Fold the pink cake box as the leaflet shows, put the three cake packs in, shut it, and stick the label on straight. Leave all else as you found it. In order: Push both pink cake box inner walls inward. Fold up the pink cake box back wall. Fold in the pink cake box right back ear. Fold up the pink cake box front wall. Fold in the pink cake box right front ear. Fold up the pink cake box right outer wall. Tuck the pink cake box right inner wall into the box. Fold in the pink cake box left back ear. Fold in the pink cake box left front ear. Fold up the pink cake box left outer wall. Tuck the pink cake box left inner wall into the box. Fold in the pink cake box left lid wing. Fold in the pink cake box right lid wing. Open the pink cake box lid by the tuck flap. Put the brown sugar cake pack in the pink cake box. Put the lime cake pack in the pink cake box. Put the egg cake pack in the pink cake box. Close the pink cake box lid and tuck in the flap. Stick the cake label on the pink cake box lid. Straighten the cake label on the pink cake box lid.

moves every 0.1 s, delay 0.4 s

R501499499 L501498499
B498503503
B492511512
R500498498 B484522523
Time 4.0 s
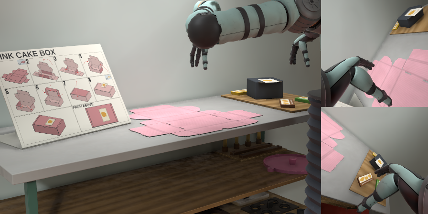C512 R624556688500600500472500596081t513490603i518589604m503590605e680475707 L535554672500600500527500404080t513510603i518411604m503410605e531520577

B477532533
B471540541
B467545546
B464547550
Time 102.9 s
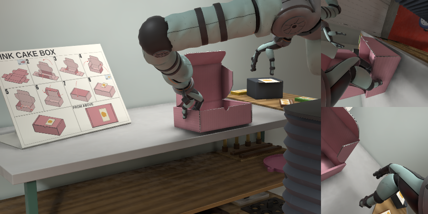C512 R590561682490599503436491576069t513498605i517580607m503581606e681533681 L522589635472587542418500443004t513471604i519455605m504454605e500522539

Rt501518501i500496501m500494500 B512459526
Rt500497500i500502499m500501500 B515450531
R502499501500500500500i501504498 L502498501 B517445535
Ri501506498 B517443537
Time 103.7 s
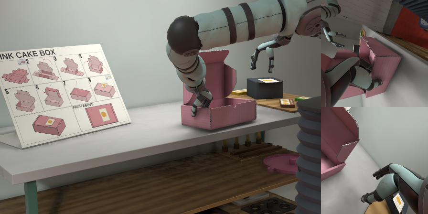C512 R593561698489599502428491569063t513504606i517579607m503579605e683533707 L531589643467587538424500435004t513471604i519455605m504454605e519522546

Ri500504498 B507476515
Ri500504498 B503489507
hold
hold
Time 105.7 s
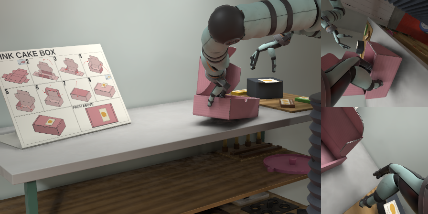C512 R599563716491600500415492552070t513498605i517580607m503580605e689533737 L544580647464587533435502424009t513474605i519452605m504452606e542514548

R518508501500493498500 L490494490505490486500t499515500i499484500m500485500
R518508501500494498500 L491494491506489486500t500509500
R517508501500494498500 L491495492506489486500t500504500m500494500
R516508501500493498500 L490495492505490486500
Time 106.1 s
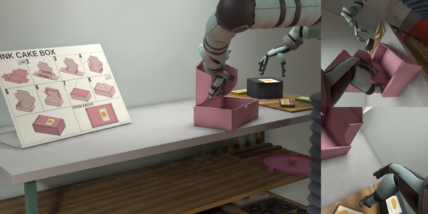C512 R607569717494600500409494542070t513498605i517580607m503580605e700532737 L543574641476590535449519416032t513484604i519440605m504438605e546508540

R516508501500493498500 L491495491505490486500
R517507501500494499500 L491496491506489486500e511520488
R517507501500494499500 L491496491506489487500e513523487
R516507500500494498500 L491495491505490488500e512520489
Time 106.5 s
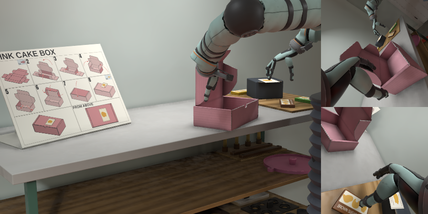C512 R615573717496600500405497532070t513498605i517580607m503580605e709530736 L538572637490591540469535412061t513498604i518424605m504424605e549511534

R510504500 L495496495503494492500
R503501500500499500500 L499499498
hold
L501499500
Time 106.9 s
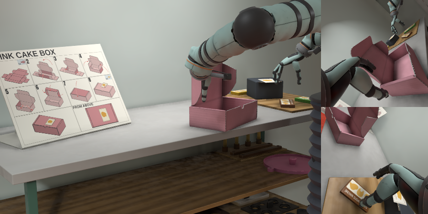C512 R622577718498600500403499522070t513498605i517580607m503580605e717526734 L534570634502588547493547412061t513498604i518424605m504423605e554518529

hold
hold
R502498500
R502499500
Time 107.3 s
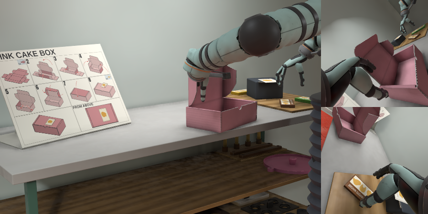C512 R624578718499600500402499519070t513498605i517580607m503580605e719525734 L533569632506587549501549413061t513498604i518424605m504423605e556521527

hold
hold
hold
R497519504501500499500 L512498503
R494538508 L522498504e502500498
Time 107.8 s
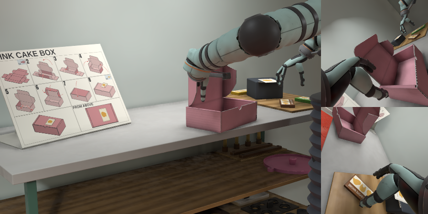C512 R625578718499600500402499519070t513498605i517580607m503580605e719525734 L533569632506587549501549413061t513498604i518424605m504423605e556521527

R496534507 L521498499e505500494
R499522503 L518499492e507497491
R501516501 L516499486e510496488
R501513500 L514498485e511496488
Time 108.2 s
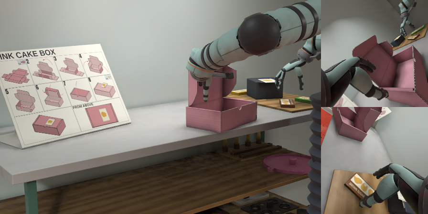C512 R624585719501600500402500519070t513498605i517580607m503580605e718528733 L536569633506587549501549413061t513498604i518424605m504423605e556521527

R501507499 L509499491
hold
hold
R500499500t500501500i500505499m500497500
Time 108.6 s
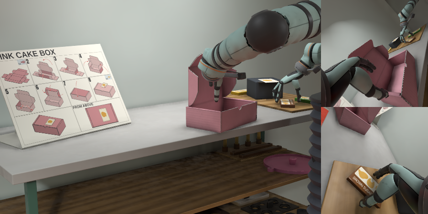C512 R623595721501600500402501519070t513498605i517580607m503580605e717536731 L544569629505587549501549413061t513498604i518424605m504423605e559519523

Rt500507500i500499499m500492500
Rt500510500i500495499m500488500
Rt500510500m500488500
Rt500509499m500490500
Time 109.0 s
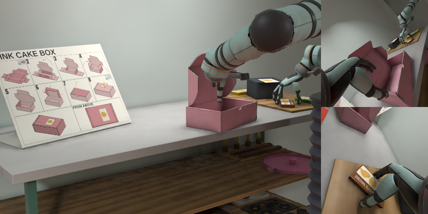C512 R623596721501600500402500519070t513498605i517580607m503580605e717537731 L545569628506587549501549413061t513498604i518424605m504423605e561519521

Rt500505500i500495499m500498500
Rt500497500i500492500m500501500
Ri500490500
Rt500501500i500502500m500499500
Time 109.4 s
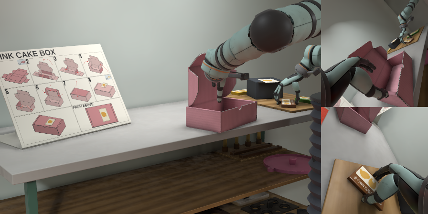C512 R623596721500600501402500519053t513507605i517575606m503569605e717537731 L545569628506587549501549413061t513498604i518424605m504423605e561519521

Rt500507499i500503499m500497499
Rt500512499i500500499m500496499
Rt500512499i500496500m500495499
R501498500t500509499 L500498498
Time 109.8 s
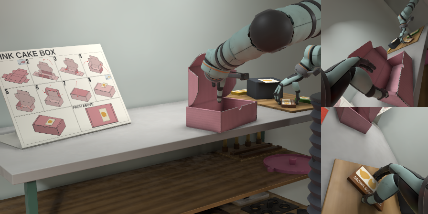C512 R623596721500600501402500519051t513505605i517568606m503570606e717537731 L545569628506587549501549413061t513498604i518424605m504423605e561519521

R501492500t500511499i500494500m500491499 L494498492
R501487499 L488499485e512513491
R501485499 L485499481e515518490
R501483499 L484499480501499500500e514516492
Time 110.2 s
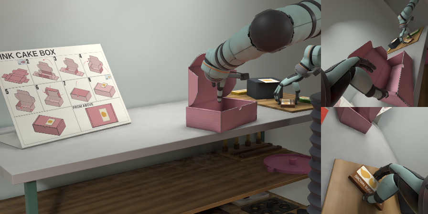C512 R623596721500600501402500519048t513509604i517570605m503569605e717537731 L545569628506587549501549413061t513498604i518424605m504423605e561519521

R500479500 L482499478e514517493
R500476500 L482499477e512515495
R501484500 L488499485e506508498
R501493500 Le501502500
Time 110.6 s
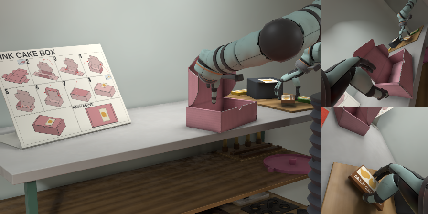C512 R623591721500600501402500519047t513509604i517569606m503568606e717535732 L539569621506587549501549413061t513498604i518424605m504423605e566523518

hold
hold
hold
hold
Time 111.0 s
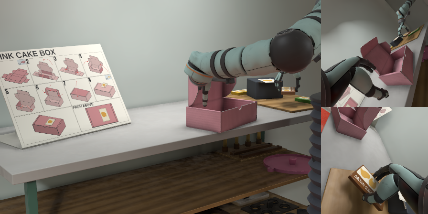C512 R623584721500600501402500519047t513509604i517569606m503568606e717529733 L532569614506586550501550413061t513498604i518424605m504423605e571529515

R487494483499505499500
R473489467499511499500
R467487462500513499500
R467487462499513498500
R468487462499512499500
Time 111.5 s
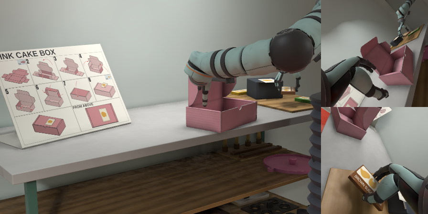C512 R623584721500600501402500519047t513509604i517569606m503568606e717529734 L532569614505587550501550413061t513498604i518424605m504423605e571529515

R469488462499512499500
R470490462499510500500 L502498499
R470492462498507502500
R469494462497505504500t499512499m501493499
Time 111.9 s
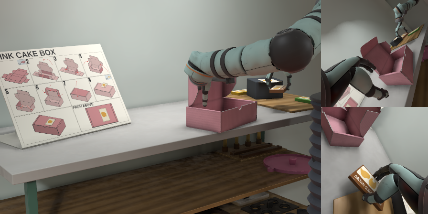C512 R609579705503600498407503537047t513509604i517569605m503568606e695541733 L532570614505587550501550413061t513498604i518424605m504423605e571529515

R470496461497503506500
R471498462497501507500
R471500462497500507500
R470501462497499508500
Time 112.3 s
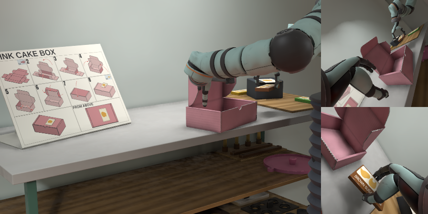C512 R594576688502600496414504550047t513509604i517569605m503568606e669547727 L532569614505587550501550413061t513498604i518424605m504423605e571529515

R468502464497500507500e473502473
R465506468499502504500e470498470
R463510475502505501500e468495466
R465514487504508496500
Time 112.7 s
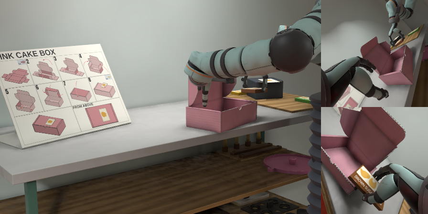C512 R580575671494599492415499553047t513509604i518569606m504568606e653551715 L532569614505587550501550413061t513498604i518424605m504423605e571529515

R470519499505509492500
R477529504505508492500
R485537504504505495500e487492481
R493531504502503498500e491490493
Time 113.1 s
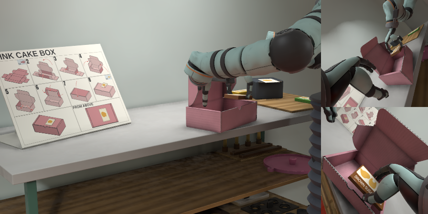C512 R563579657489599492417495556047t513509604i518569606m504568606e639551701 L532570614505587550501550413061t513498604i518424605m504423605e571529515

R499521504t500509500i500497500m500494499e495492500
R501511503t500503500i500499500m500498500e498496502
Rt500499500i500501500m500501500
Rt500499500i500502500m500502500
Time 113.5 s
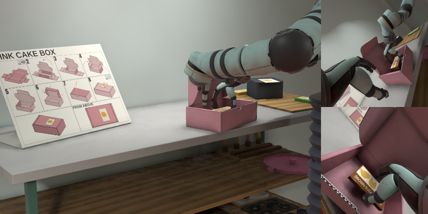C512 R553592656500600500424500565047t513509604i518569606m504568606e630547688 L532570614505587550502550413061t513498604i518424605m504423605e571529515

Rt500499500i500502500m500502500
Rt500498500i500503500m500502500
Rt500495500i500505500m500506500
Rt500493500i500507500m500508500
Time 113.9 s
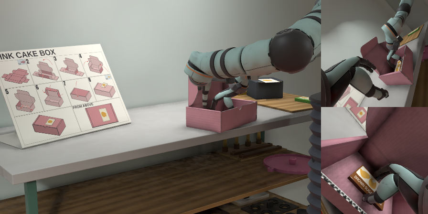C512 R552598657500600500425500566048t513508605i518570606m503569606e628545689 L532569614505587550501550413061t513498604i518424605m504423605e571529515

hold
hold
hold
hold
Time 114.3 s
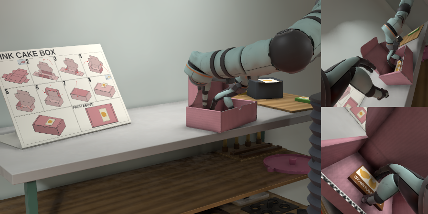C512 R552598657500600500425500566057t513504605i518574606m503574606e628545689 L532569614505587550501550413061t513498604i518424605m504423605e571529515

R502495500
R502476499
R505458498499499501500t500498500i500502500m500502500
R515457497497496505500m500502499
R525464495496492508500e513500528
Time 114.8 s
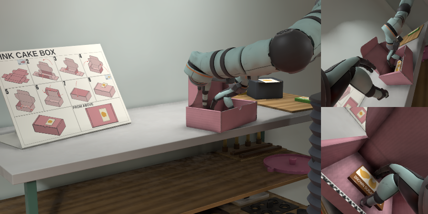C512 R552598657500600500425500566066t513500605i518578606m503579606e628545689 L532569614505587550501550413061t513498604i518424605m504423605e571529515

R533474498495491509500e520503532
R538483503494491508500
R540489515496494503500
R538494528499498497500
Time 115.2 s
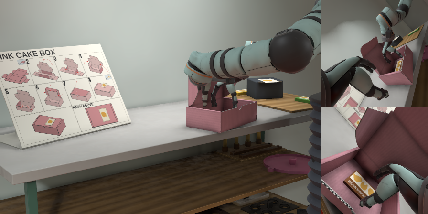C512 R554584656497600498423499564069t512498605i518580606m503580606e630543694 L532570614506586550501550413061t513498604i518424605m504423605e571529515

R535498535501501493500e527497529
R534500539503503492500e526493528
R534500539503502492500
R534500539503499492500
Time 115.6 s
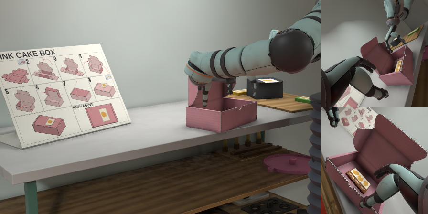C512 R570576658486598490416494554070t512498605i518580606m503581605e641546709 L533569614505586550501550413061t513498604i518424605m504423605e571529515

R535500538503495494500
R537501537502491496500
R538501535502487497500
R537500533502484498500
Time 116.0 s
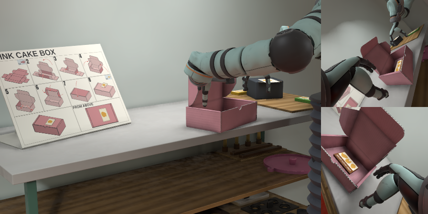C512 R585576674496600492417501556070t512498605i518580606m503581605e654544721 L532570614506586550501550413061t513498604i518424605m504423605e571529515

R535500530501483499500
R532501527500482499500
R530501524500482500500
R530500523500483501500
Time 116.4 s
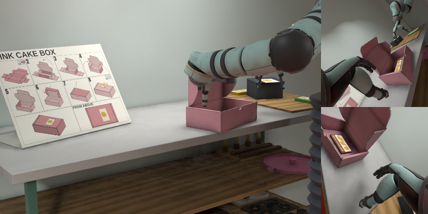C512 R599576689502600495412504547070t512498605i518580606m503581605e676539733 L532569614505586550501550413061t513498604i518424605m504423605e571529515

R529500522500483501500
R528500522500482501500
R528501522500482500500
R528500522500482500500
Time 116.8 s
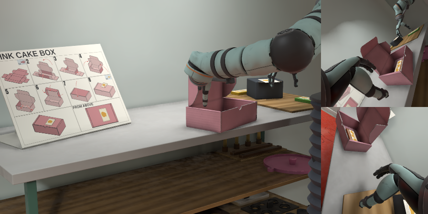C512 R615577703504600498402504518070t512498605i518580606m503581605e701530737 L533569614505586550501550413061t513498604i518424605m504423605e571529515

R528500522499482501500
R528500522499483501500
R529500522500483501500
R528500522501482501500
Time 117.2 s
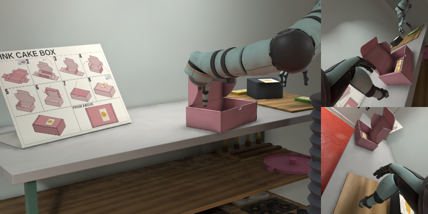C512 R628577713503600499400503491070t512498605i518580606m503581605e718515736 L533569614505587550501550413061t513498604i518424605m504423605e571529515

R528501521500482501500
R526500519500483501500
R516499512500489501500
hold
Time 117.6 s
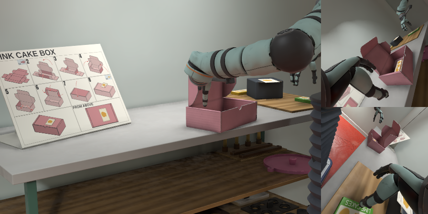C512 R641578723502600499406501465070t512498605i518580606m503581605e727503732 L533569614505587550501550413061t513498604i518424605m504423605e571529515

hold
hold
hold
R497517504
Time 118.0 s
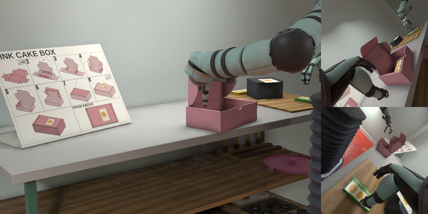C512 R650578730500600500416500446070t512498605i518580606m503581605e731500729 L533569614505587550501550413061t513498604i518424605m504423605e571529515

R493533508
R494532506
R497524503
R500519501
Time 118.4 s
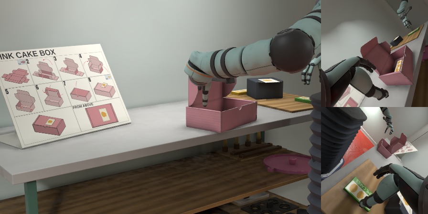C512 R651578731500600500417500444070t512498605i518580606m503581605e730500730 L533569614505587550501550413061t513498604i518424605m504423605e571529515

R501515499
R501509499
hold
hold
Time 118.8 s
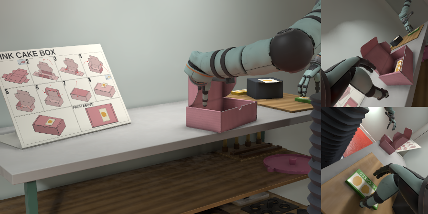C512 R648592734500600499417500444070t512498605i518580606m503581605e727513732 L533569614505587550501550413061t513498604i518424605m504423605e571529515

Rt500503500i500498500m500497500
Rt500508500i500493500m500491500
Rt500512500i500489500m500487500
Rt500511500i500489500m500488500
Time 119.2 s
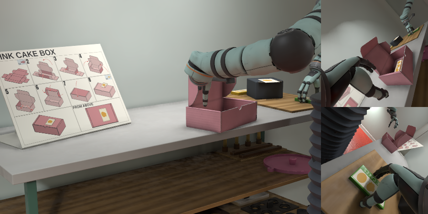C512 R648597734500600500417500444070t512498605i518580606m503581605e726516732 L533569614505587550501550413061t513498604i518424605m504423605e571529515

Rt500511500i500490500m500490500
Rt500498500i500496500m500501500
Rt500502500i500500499m501500500
Rt500507500i500498500m500499500
Rt501513499i500495499m500496499
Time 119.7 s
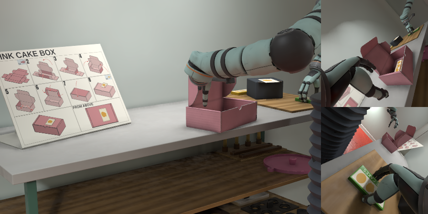C512 R648596734500600500417500444053t513506605i518572606m503571605e726516732 L533569614505587550501550413061t513498604i518424605m504423605e571529515

hold
R500497500i500493499m500495499
R500488500t500511499i500493500
R501478499
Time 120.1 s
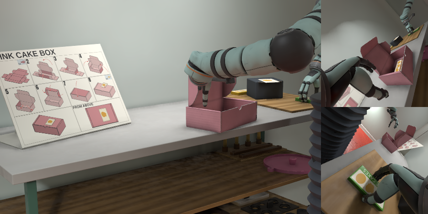C512 R648596734500600500417500444050t513506605i518569605m504569605e726516732 L533569614505587550501550413061t513498604i518424605m504423605e571529515

R501472499
R501471499
R501481499
R500493500
